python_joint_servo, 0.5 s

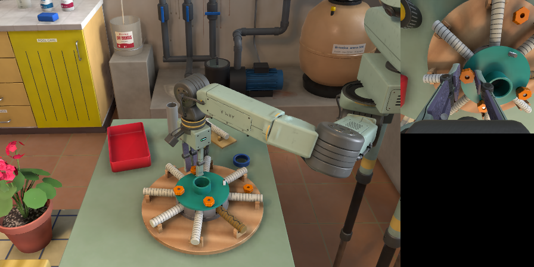R joints -67 110 82 103 68 93 -77, 693 95 92, 0 0 -100, -63 78 0, 26. Torso joints 608. Base. Camera 626 929 775, 5 -83 -56, -100 -4 -2
arm.servo_j([-1.161, 1.925, 1.427, 1.800, 1.192, 1.621, -1.351])
arm.gripper.move(0.026)
torso.move(0.608)
base.move(0.000, 0.000, 0.000)

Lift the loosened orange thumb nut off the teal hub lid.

arm.servo_j([-1.166, 1.956, 1.445, 1.801, 1.170, 1.596, -2.537])
arm.gripper.move(0.020)
